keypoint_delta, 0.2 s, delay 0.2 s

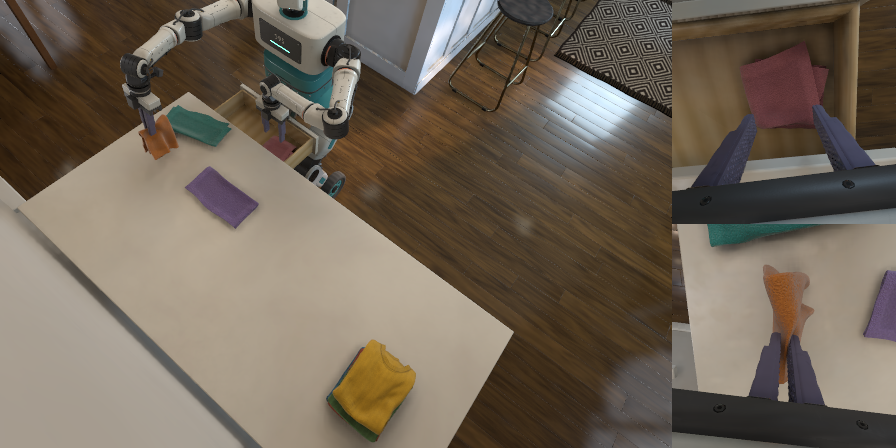R -560 1170 979, -9 99 -12, 78 0 -63, 9. L -140 1316 1118, 0 100 1, 80 0 -60, 70. Base. Camera 2128, 8 88 47, 100 -9 0

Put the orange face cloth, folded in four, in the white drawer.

R500500500503500497496500503 L499462498500499497503500500
